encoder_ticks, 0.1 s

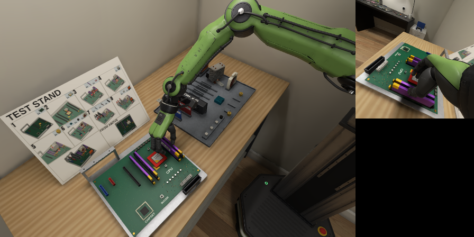R joints -49 106 81 23 112, 457 -496 75, -1 24 -97, 100 8 1, 36, tips 15 21 124, 24 72 125, 7 72 125, -10 40 66. Torso joints 690. Base. Camera 684 -168 730, -41 -48 -78, -76 65 0
1496,3254,2971,2314,3317,36,15,21,124,24,72,125,7,72,125,-10,40,66,690,0,0,2048

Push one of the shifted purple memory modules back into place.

1495,3248,2970,2321,3316,39,14,19,125,24,72,125,6,72,125,-10,40,66,692,0,0,2048
